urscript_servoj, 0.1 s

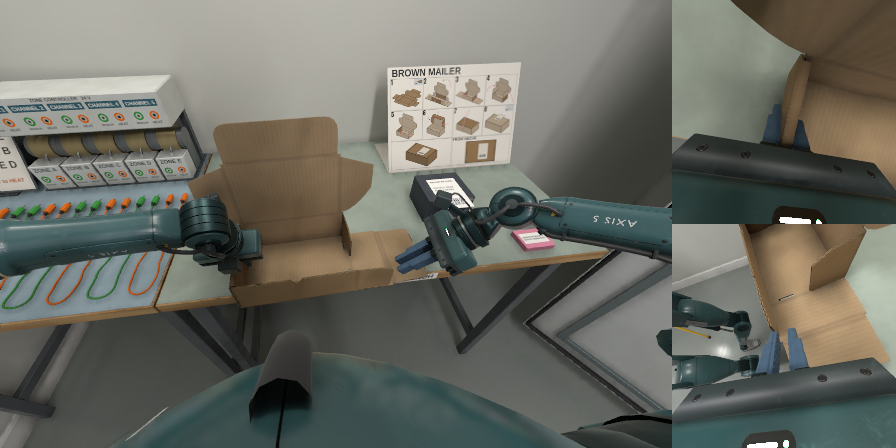R joints 73 74 -95 115 -61 42 -64, 388 -190 909, 9 72 -69, 99 -12 1, 13. L joints 81 40 -101 113 -125 74 82, 469 138 874, 38 2 -93, 2 -100 -1, 9. Torso joints 402. Base. Head -8 46. Camera 109 -12 1332, 69 -10 -72, -15 -99 0
servoj([1.2744, 1.2935, -1.6567, 2.0142, -1.0690, 0.7415, -1.1228]) # right
rq_move(226) # right
servoj([1.4140, 0.6950, -1.7563, 1.9678, -2.1879, 1.2900, 1.4235]) # left
rq_move(234) # left
set_torso([0.402])
set_base([0.000, 0.000, 0.0000])
set_head([-0.1483, 0.7978])

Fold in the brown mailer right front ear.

servoj([1.2471, 1.3311, -1.6865, 2.1659, -1.1987, 0.6638, -1.0051]) # right
servoj([1.4131, 0.6911, -1.7601, 1.9656, -2.1956, 1.2931, 1.4253]) # left
rq_move(255) # left
set_base([0.000, 0.000, 0.0002])
